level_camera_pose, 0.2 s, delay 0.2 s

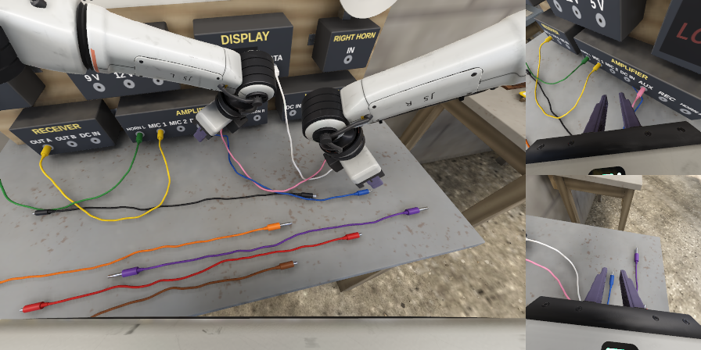R 248 399 292, 62 77 15, 23 0 -97, 30. L -148 378 414, -53 77 37, 57 0 82, 28. Base. Head 0 54. Camera 479, 0 81 59, 100 0 0
R562600323562577515523500403030 L463594353447577537557500582028 B500500500 E500500

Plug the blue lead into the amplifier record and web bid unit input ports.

R561606322563576515523500403024
